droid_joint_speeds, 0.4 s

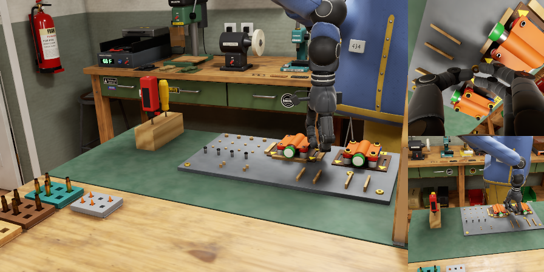R joints 120 7 -113 118 -59 17 -32, 574 117 58, 1 1 -100, -62 -78 -1, 4, tips 0 -16 159, 15 14 161, -15 6 159. Torso joints 635. Camera 1516 794 515, -59 -74 -34, -77 64 -6

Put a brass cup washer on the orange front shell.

[-0.02, 0.23, 0.11, 0.39, -0.11, -0.12, 1.38, 1.00, 0.000, 0.000, 0.000, 0.000, 0.000, 0.000, 0.000, 0.000, 0.000, 0.001]
